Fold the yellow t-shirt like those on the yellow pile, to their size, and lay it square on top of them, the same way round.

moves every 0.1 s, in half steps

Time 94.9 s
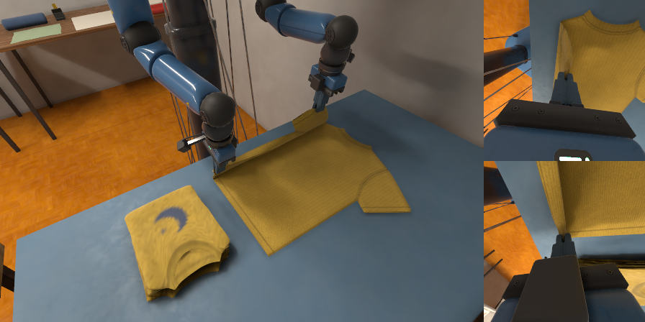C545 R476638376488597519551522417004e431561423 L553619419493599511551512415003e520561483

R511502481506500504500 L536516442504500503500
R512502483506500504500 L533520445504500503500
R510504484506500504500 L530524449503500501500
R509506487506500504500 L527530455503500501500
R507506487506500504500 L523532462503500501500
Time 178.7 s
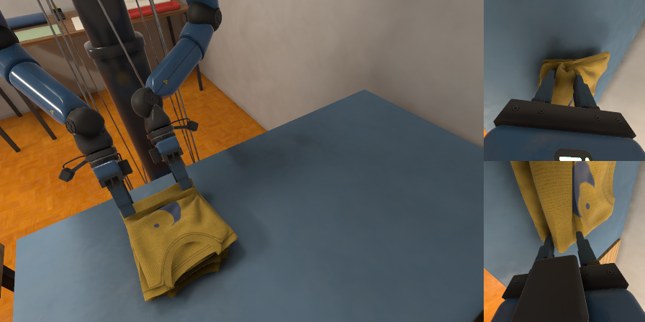C545 R425633337533578447542438434048e345553409 L456633356533578448541438434045e468558454

R499496503509500504500 L497496504507500505500
R496498509510500506500 L494500510510500506500
R491502513511500508500 L491502513513500507500
R490502516513500507500 L490502516513500509500
R488500517513500509500 L488500517513500509500
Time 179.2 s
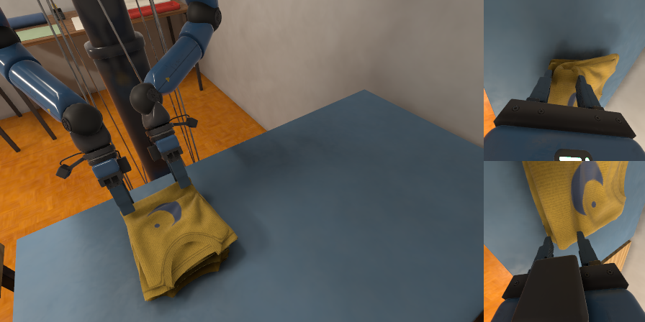C545 R423633340528585456545448428048e346553409 L454633359528586456545448427048e468558455

R489498519513500509500 L488498517513500509500
R490492516513500507500 L490492516513500507500
R491486513513500507500 L492486515511500508500
R495478512510500506500 L493478513510500506500
R496468506510500506505 L496468506510500506505
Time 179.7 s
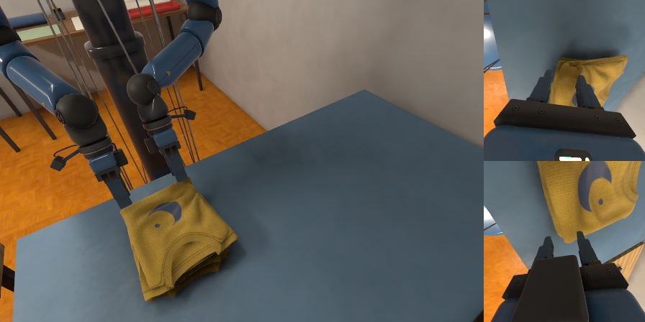C545 R421629344522591466549459423048e346553410 L451629363522591466548459422048e468558456

R497452499513500507500 L501452502513500507500
R500440491513500509510 L507440496513500507510
R503442483513500509500 L515442490513500507500
R503448474513500507505 L522448487513500507511
R505456466511500508500 L529456481513500507500
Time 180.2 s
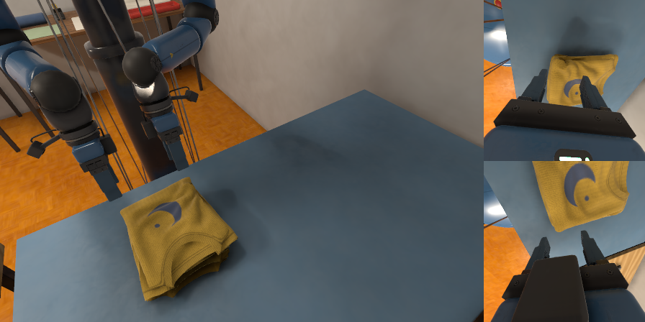C545 R421615340516596476551471419063e352555408 L454615362515596475551471419064e466558453

R504462460511500508505 L534462479513500507505
R505470457510500506500 L535470476510498506500
R504474455510500506505 L537474475509498504505
R506480454508500507500 L538478474509500504500
R506482454507500505506 L537482475509500504505
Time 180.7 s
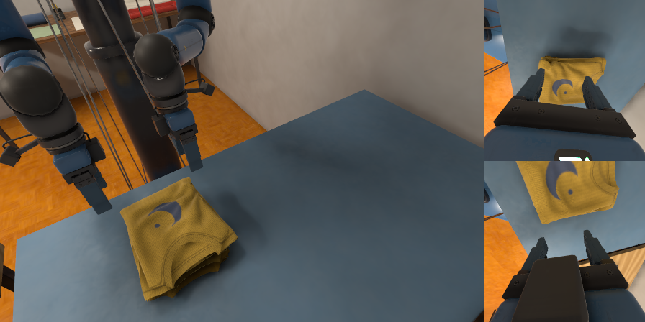C545 R422607327509599486553483417079e365558399 L465606355509599486552483417078e464558443

R505486457506500504500 L536486478506500504500
R505490462506500504505 L534490479505500502505
R505492466504500504500 L530492480505500502500
R503492470504502503505 L526492485504500503505
R503494474 L521494487503500501500
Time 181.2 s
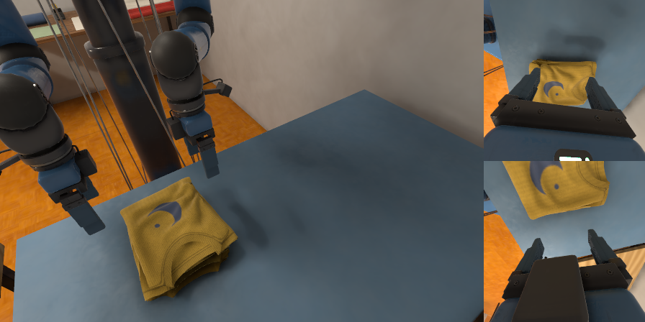C545 R423604318506599491553489416089e373558388 L474604349506599490553489416088e465558434

R504494480501500502505 L517496489503500501505
R503498487 L512498492
R501498493501500502500 L506498495
L504498498
R499500498
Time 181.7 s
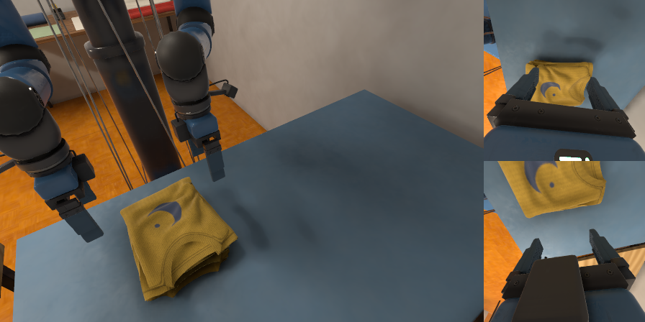C545 R424604315505600491553490416094e376558385 L476604348505599491553490416093e466557431

hold
hold
R504500503500500500496 L504502494500500500493
R507502505502500499492 L508504485503500501486
R513506507 L513506473
R518508509503500501489 L517510462501500502479
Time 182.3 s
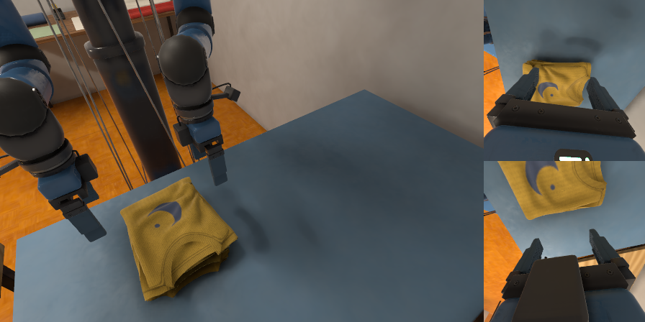C545 R425604316505600492553490416094e376558385 L477604345505600492553491416093e466557428

R521512512 L521514453501500502500
R524516513503500501485 L525518447503498501484
R524522513504500503500 L524522445504498503500
R524524513504500503481 L524528445504500503493
R522528513504500503500 L524534450
